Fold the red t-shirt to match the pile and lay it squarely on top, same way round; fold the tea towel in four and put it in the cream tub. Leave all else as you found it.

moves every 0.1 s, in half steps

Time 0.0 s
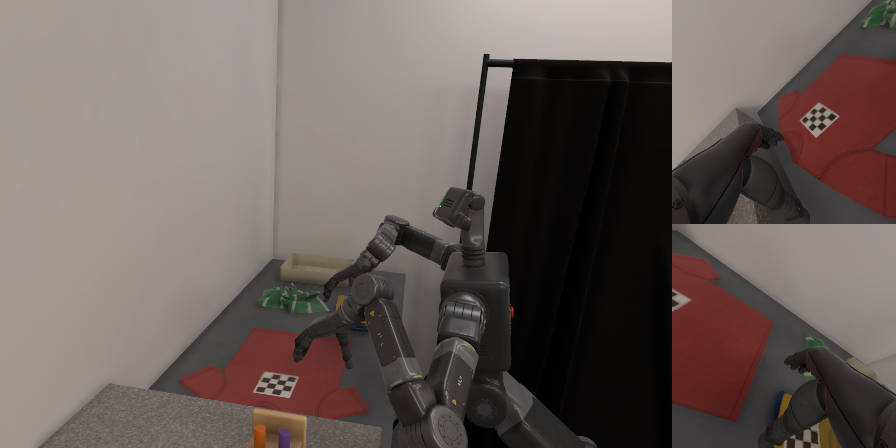C515 R515658601500600500405500533096t515488623i521606624m504606625r487607622l472604602e561615669 L502648496500600500595500468096t515512623i521394624m504394625r487393622l472396602e553648433

R502498500 L502498500
E491499
E470497
E438495
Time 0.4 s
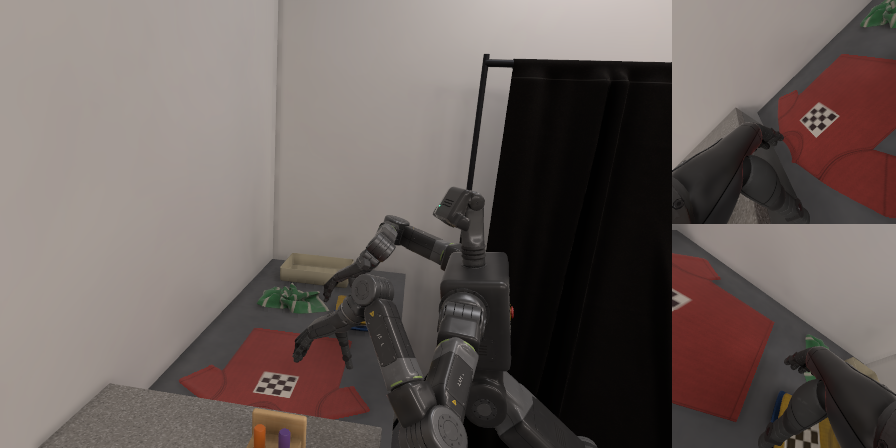C515 R515658601500600500405500533096t515488623i521606624m504606625r487607622l472604602e560615669 L502648496500600500595500468096t515512623i521394624m504394625r487393622l472396602e553648433

E405492
E377490
E359488
E353488
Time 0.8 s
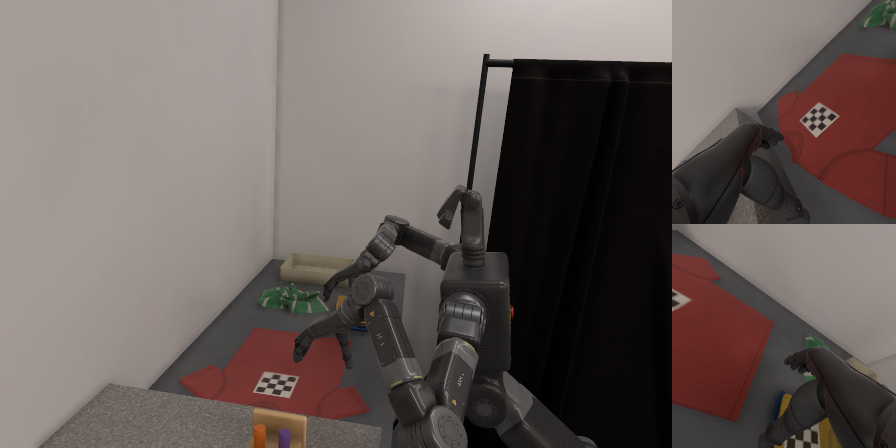C515 R515658601500600500405500533096t515488623i521606624m504606625r487607622l472604602e560615669 L502648496500600500595500468096t515512623i521394624m504394625r487393622l472396602e553648433

E360488
E378490
E408492
E443495
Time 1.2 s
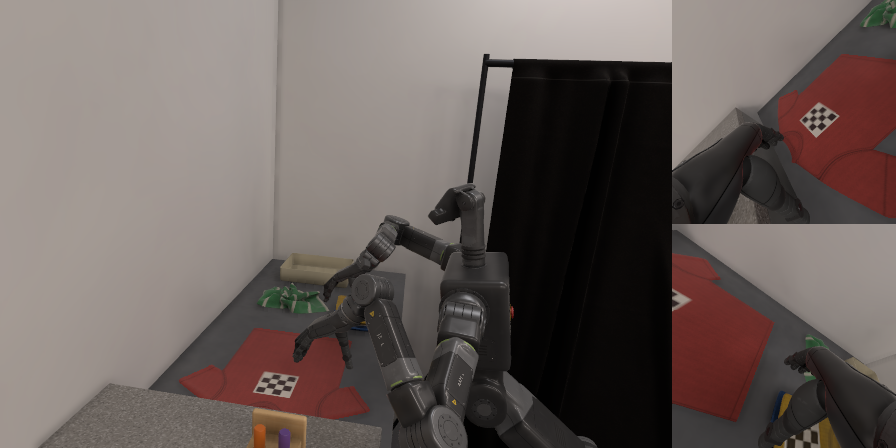C515 R515658601500600500405500533096t515488623i521606624m504606625r487607622l472604602e560615669 L502648496500600500595500468096t515512623i521394624m504394625r487393622l472396602e553648433

hold
hold
hold
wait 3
L503496502
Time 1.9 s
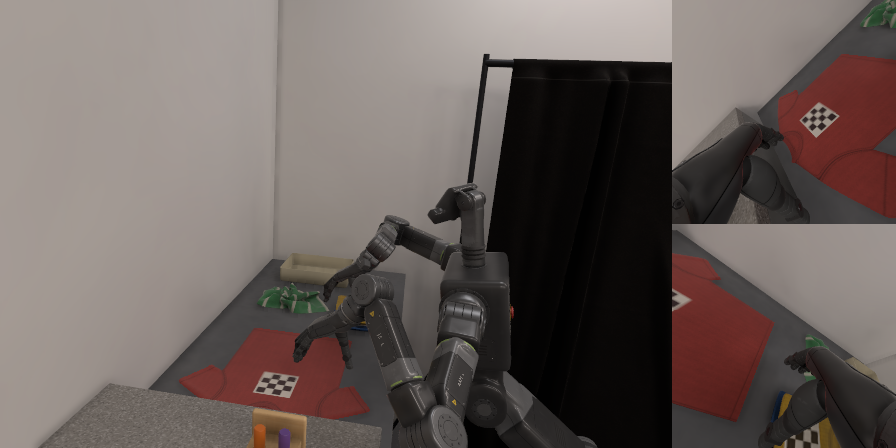C515 R515658601500600500405500533096t515488623i521606624m504606625r487607622l472604602e560615669 L502648496500600500595500468096t515512623i521394624m504394625r487393622l472396602e553648433

R503490502e503494500 L503488502e500494500
R504474501e507480497 L504474501e502482501
R504458501500500503500e512462496 L504460501500500503500e506466499
R504448501e513454495 L504448501e507452497
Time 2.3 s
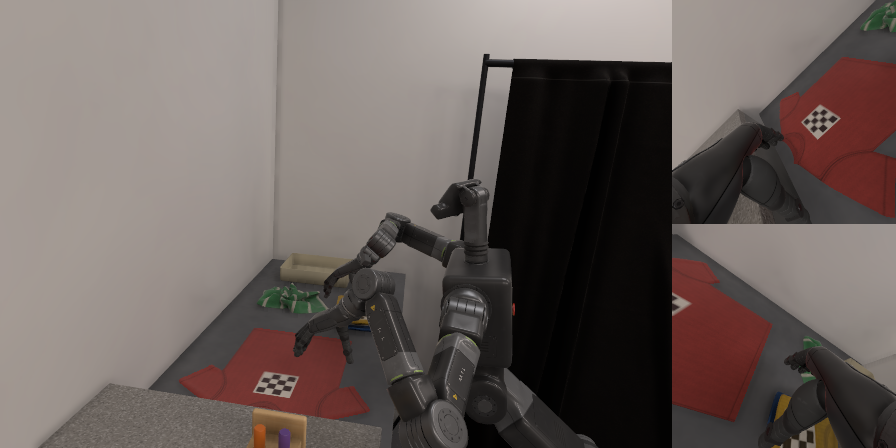C515 R515655601500600500405500533096t515488623i521606624m504606625r487607622l472604602e562611669 L502645496500600500595500468096t515512623i521394624m504394625r487393622l472396602e554644433

R504442501e516448494 L504442501e506438495
R502446501e516448494 L502444501e508438496
R502452501e513452495 L502452501e508444496
R500460503e512458496 L502458501e508452496
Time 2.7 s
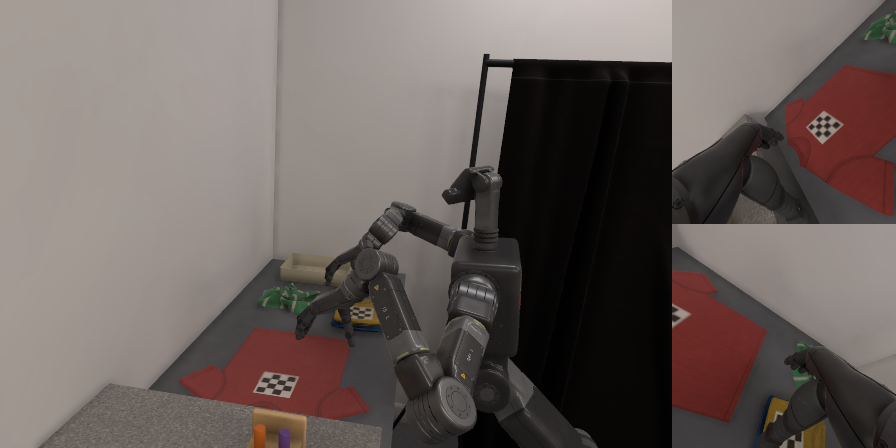C515 R515642601499600501405499533096t515488623i521606624m504606625r487607622l472604602e565600668 L503632496500600500595501467096t515512623i521394624m504394625r487393622l472396602e555631432

R500464503e510462497 L500462503e507458497
R500464503e510462497 L500462503e507458497
R502464501e510462497 L500462503e507458497
R502462501e508462496 L502460501e507456497
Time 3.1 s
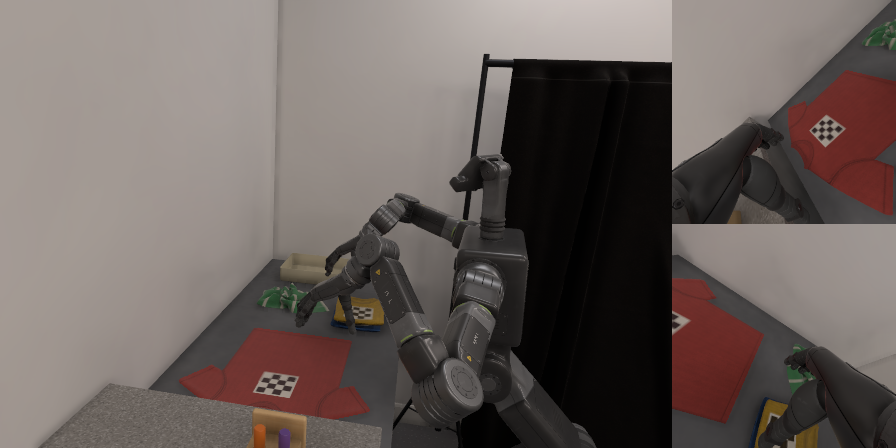C515 R515635601499600501405499533096t515488623i521606624m504606625r487607622l472604602e567592667 L503625496500600500595501467096t515512623i521394624m504394625r487393622l472396602e557622431

R502462501e508462496 L502462501e506458499
R500464503e507464497 L500464503e504458501
R500466503498500499500e507464497 L500464503e504460501
R500470503e507464497 L500468503498500499500e503466502
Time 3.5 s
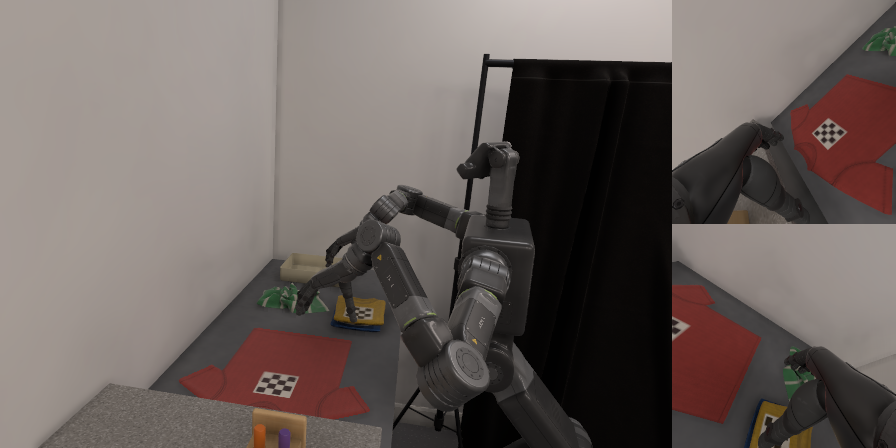C515 R515627601500600500405500533096t515488623i521606624m504606625r487607622l472604602e569584666 L503617496500600500595500468096t515512623i521394624m504394625r487393622l472396602e558613431

R500484503 L500482503e499482504
L500494503e502494501
hold
hold
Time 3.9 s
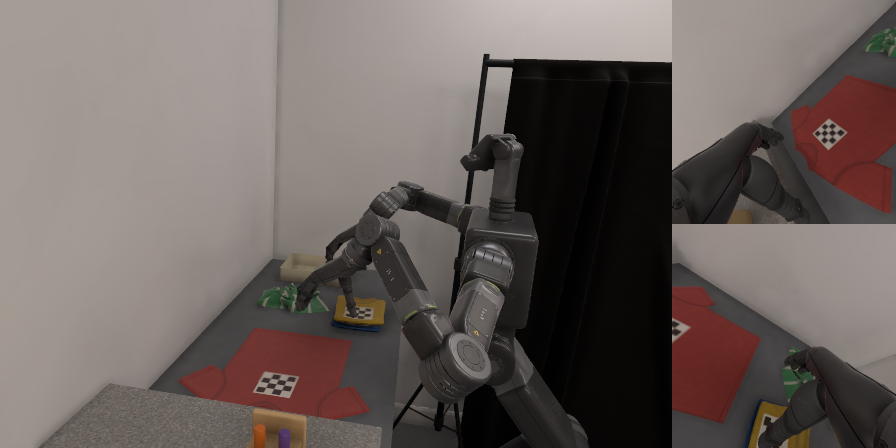C515 R515626601500600500405500533096t515488623i521606624m504606625r487607622l472604602e570582666 L502616496500600500595500467096t515512623i521394624m504394625r487393622l472396602e558610431

hold
B499501501
B493508509
B483520522
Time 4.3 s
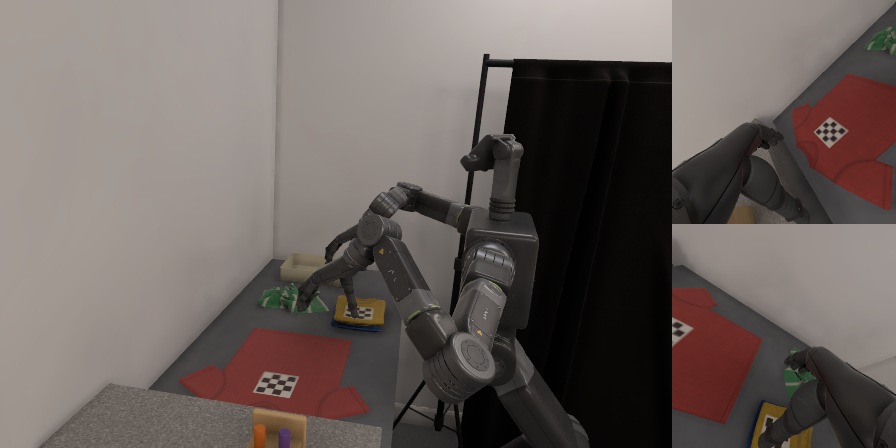C515 R515626598500600499405501531096t515488623i521606624m504606625r487607622l472604602e569582664 L504615493500600499595499469096t515512623i521394624m504394625r487393622l472396602e560610429

B474530534
B468537541
B467537542
B472532536
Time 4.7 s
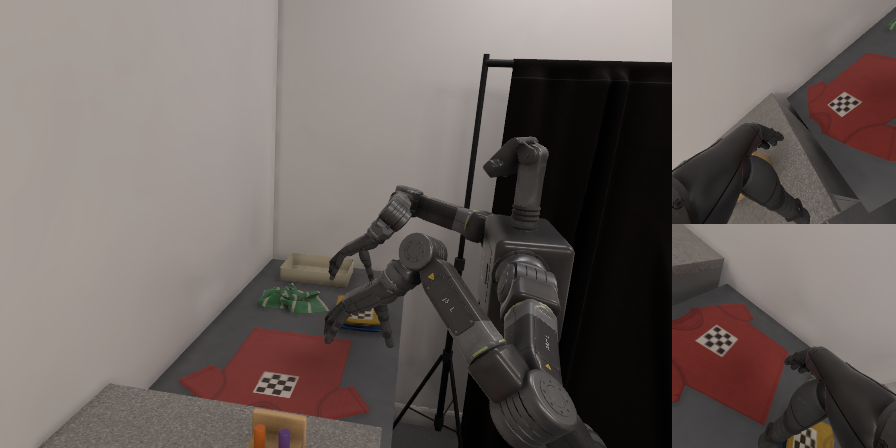C515 R520625564500600501402500519096t515488623i521606624m504606625r487607622l472604602e565581641 L522616459500600500598500481096t515512623i521394624m504394625r487393622l472396602e582611407

B482521524
R495504520
hold
hold
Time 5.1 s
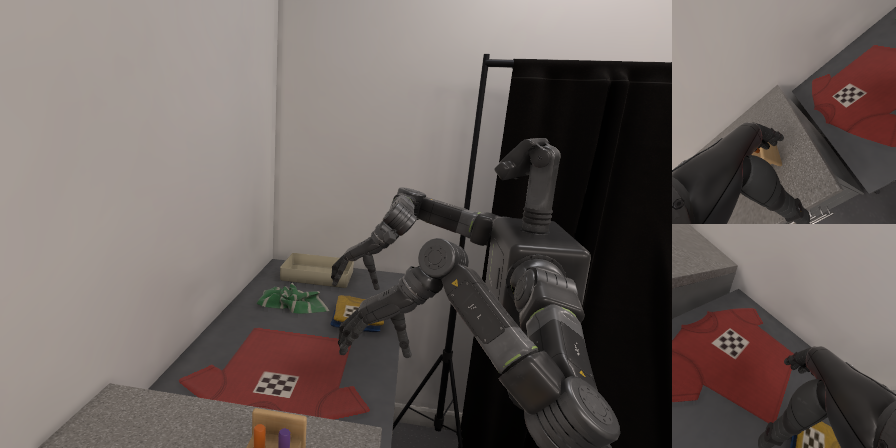C515 R521626560500600500401500517096t515488623i521606624m504606625r487607622l472604602e565582634 L526615454500600499599500483096t515512623i521394624m504394625r487393622l472396602e591608398

hold
hold
L504500490
hold
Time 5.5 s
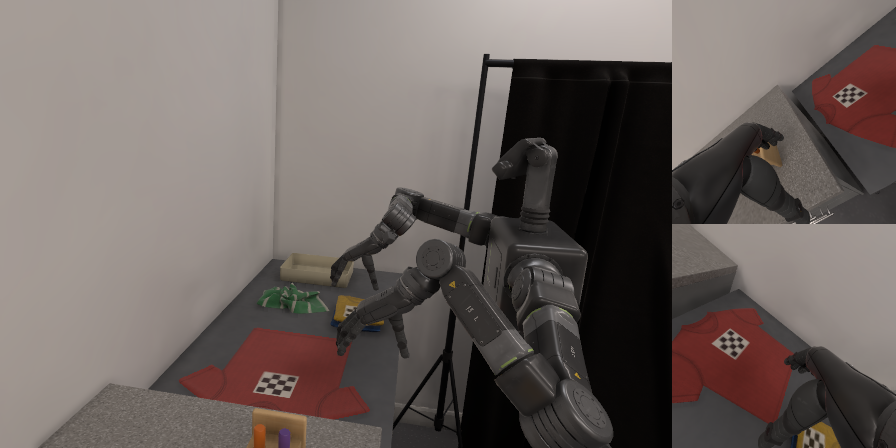C515 R521626559500600500401500517096t515488623i521606624m504606625r487607622l472604602e564582633 L525616453500600500599500483096t515512623i521394624m504394625r487393622l472396602e591610399

L501496504500500500500
hold
hold
hold
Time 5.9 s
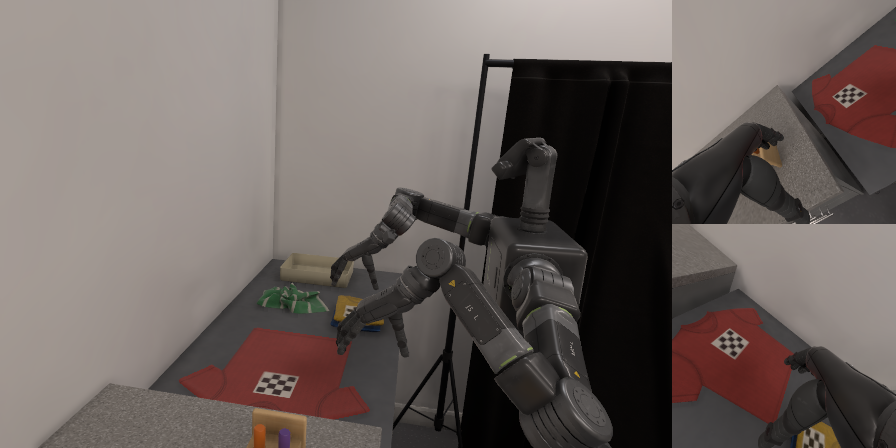C515 R520626559500600500401500517096t515488623i521606624m504606625r487607622l472604602e564582633 L525615454500600500599500483096t515512623i521394624m504394625r487393622l472396602e591610399

E510500
E535500
E568500
E597500
